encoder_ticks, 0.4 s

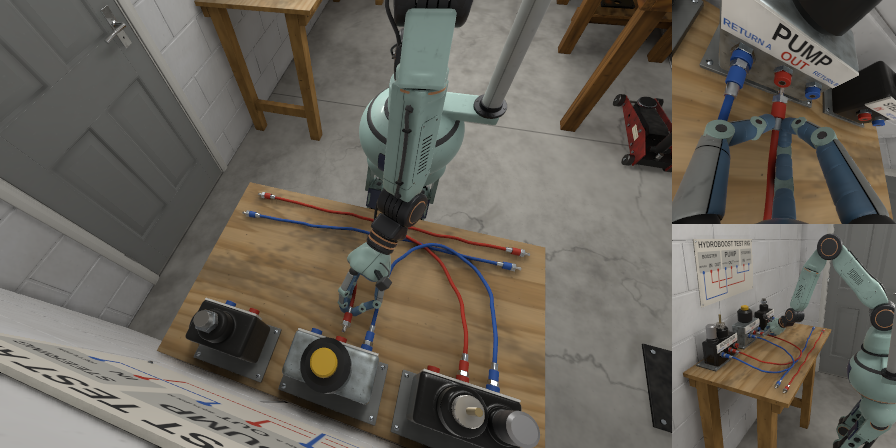R joints -6 34 124 35 -37 68, 572 -28 952, 74 -27 -62, -24 -96 13, 4, tips 0 -20 145, 5 2 147, -4 3 147. Torso joints 312. Base. Camera 740 57 1631, -45 -22 -86, -29 95 -8
1985,2434,3463,2441,1623,2824,4,0,-20,145,5,2,147,-4,3,147,312,0,0,2048

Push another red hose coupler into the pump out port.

1988,2439,3442,2446,1641,2808,31,0,3,132,-29,-17,115,29,-17,116,312,0,0,2048
